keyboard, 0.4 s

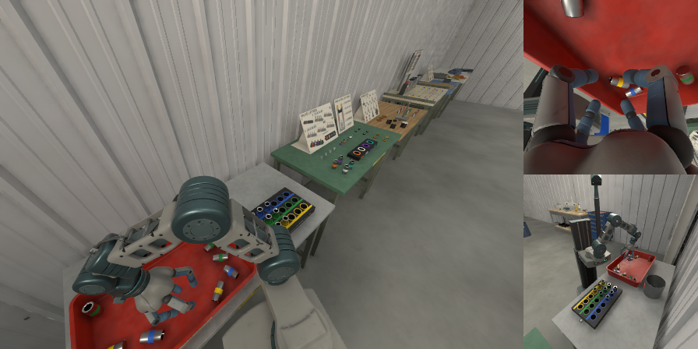R -245 642 186, 40 91 8, 49 -29 82, 63, tips 0 -41 158, 41 0 158, 0 41 158, -41 0 157. Base. Camera 1561, 0 63 78, 100 0 0

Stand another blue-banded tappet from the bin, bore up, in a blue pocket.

> a50 f23 s59 e4 l1 x1
